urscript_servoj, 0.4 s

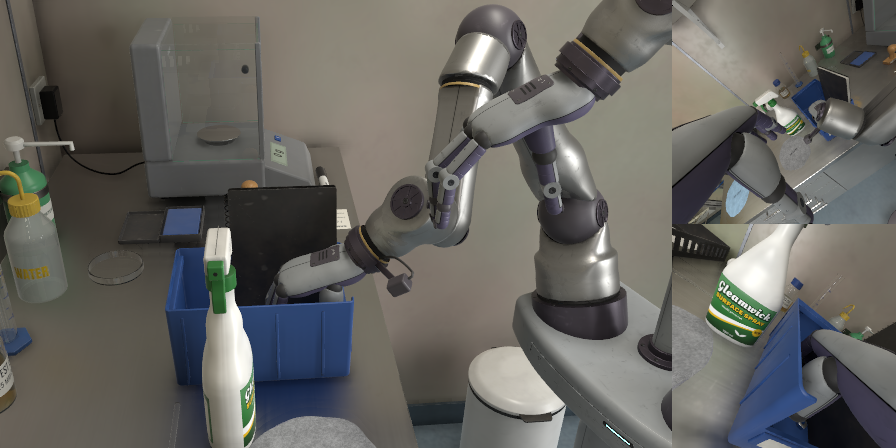R joints -25 31 120 -97 50 124, 568 -113 37, 16 -8 -98, 90 -40 18, 14, tips 17 32 136, 24 66 138, 5 59 138, -13 65 133. L joints -48 6 93 -31 63 31, 407 66 298, 0 0 -100, -93 36 0, 106, tips 17 12 136, 28 -115 137, 6 -116 138, -18 -116 134. Camera 840 607 643, -36 -80 -48, -91 41 1
servoj([-0.4362, 0.5459, 2.1020, -1.6914, 0.8640, 2.1693]) # right
rq_move(221) # right
set_thumb([0.017, 0.032, 0.136]) # right
set_index([0.024, 0.066, 0.138]) # right
set_middle([0.005, 0.059, 0.138]) # right
set_ring([-0.013, 0.065, 0.133]) # right
servoj([-0.8398, 0.1077, 1.6254, -0.5454, 1.1009, 0.5345]) # left
rq_move(0) # left
set_thumb([0.017, 0.012, 0.136]) # left
set_index([0.028, -0.115, 0.137]) # left
set_middle([0.006, -0.116, 0.138]) # left
set_ring([-0.018, -0.116, 0.134]) # left

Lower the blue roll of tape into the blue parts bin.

servoj([-0.4348, 0.5472, 2.0994, -1.6921, 0.8634, 2.1673]) # right
rq_move(215) # right
set_thumb([0.017, 0.031, 0.137]) # right
set_index([0.024, 0.067, 0.138]) # right
set_middle([0.005, 0.061, 0.138]) # right
set_ring([-0.013, 0.067, 0.134]) # right
